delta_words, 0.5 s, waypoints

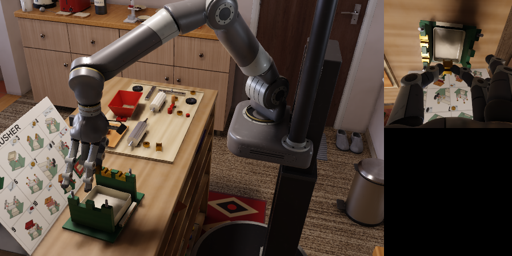R -261 701 894, -2 100 -5, -27 -6 -96, 13, tips 0 -21 175, 30 94 176, 0 16 177, -30 108 171. Base. Camera 877, 2 53 85, 100 -4 0

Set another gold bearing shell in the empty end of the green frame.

R left 27 down 13 near 75 cw 2 close 13t500520492i500500500m500472486r500500500 B500500500
